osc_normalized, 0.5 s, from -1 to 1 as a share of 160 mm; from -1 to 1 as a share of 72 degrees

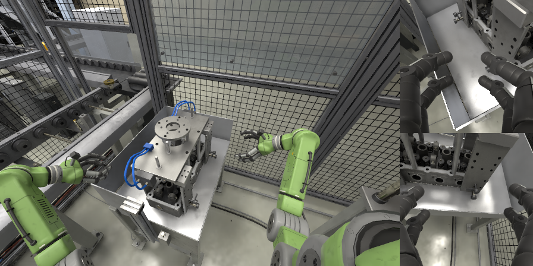R 587 -307 244, 54 63 -56, 83 -49 25, 109, tips 19 -62 146, 18 63 146, -18 62 146, -18 -62 146. L 584 303 246, 54 -61 -58, -82 -53 -20, 36, tips 19 26 147, 18 -26 146, -18 -26 146, -18 26 147. Base. Head -11 42. Camera 113 -17 798, 73 -14 -67, -18 -98 0

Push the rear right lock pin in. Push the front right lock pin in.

[0.000, 0.007, 0.002, 0.000, 0.000, 0.000, -0.72, 0.000, 0.000, 0.000, 0.000, 0.000, 0.000, 0.000, 0.000, 0.000, 0.000, 0.000, 0.000, 0.000, 0.008, -0.003, 0.000, 0.000, 0.000, 0.43, 0.000, 0.000, 0.000, 0.000, 0.000, 0.000, 0.000, 0.000, 0.000, 0.000, 0.000, 0.000, 0.319, 0.894, -0.207, 0.000, 0.000]
